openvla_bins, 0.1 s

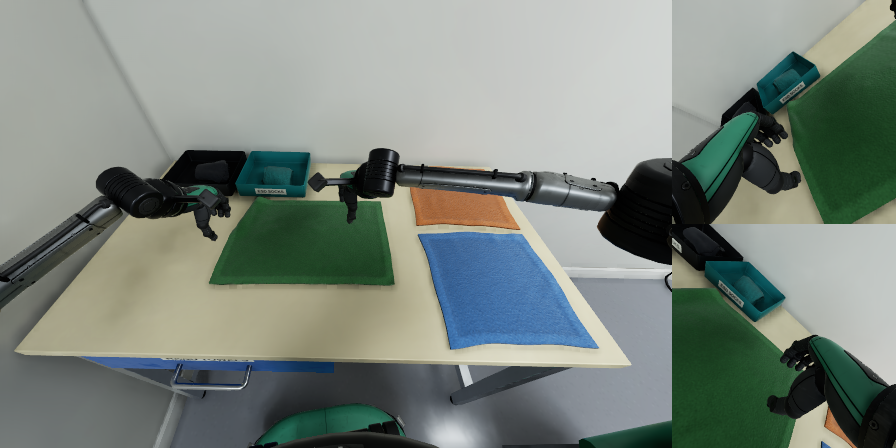R 28 -41 603, -6 62 78, -17 -78 60, 55, tips 15 11 124, 21 81 125, 4 82 125, -12 82 121, -27 84 109. L -277 0 573, 1 64 77, -7 76 -64, 55, tips 15 -12 124, 21 -82 125, 4 -82 125, -12 -82 122, -27 -84 109. Base. Head -8 42. Camera 1329, 1 -68 -73

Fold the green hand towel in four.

139 132 126 126 133 134 146 128 128 128 128 128 128 128 128 128 128 128 128 128 128 128 132 123 132 127 127 126 146 128 128 128 128 128 128 128 128 128 128 128 128 128 128 128 128 128 128 128 128
